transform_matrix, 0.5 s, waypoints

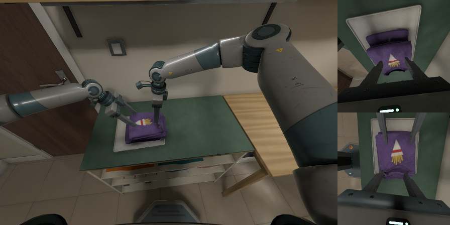R 586 69 143, -3 11 -99, 100 1 -2, 73. L 583 200 115, 8 -49 -87, 99 15 0, 80. Base. Head 0 48. Camera 135 3 666, 67 0 -75, 0 -100 0
right matrix: -0.008 1.000 -0.025 0.586 0.994 0.011 0.110 0.069 0.110 -0.024 -0.994 0.143; gripper: 0.073
left matrix: -0.128 0.989 0.079 0.583 0.857 0.151 -0.493 0.200 -0.500 0.005 -0.866 0.115; gripper: 0.080
base: 0.000 0.000 0.000
head: 0.002 0.837

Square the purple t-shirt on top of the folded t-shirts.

right matrix: -0.122 0.992 -0.020 0.591 0.988 0.124 0.096 0.089 0.098 -0.008 -0.995 0.126
left matrix: -0.137 0.987 0.083 0.577 0.855 0.160 -0.494 0.200 -0.501 0.004 -0.866 0.084
head: 0.003 0.837
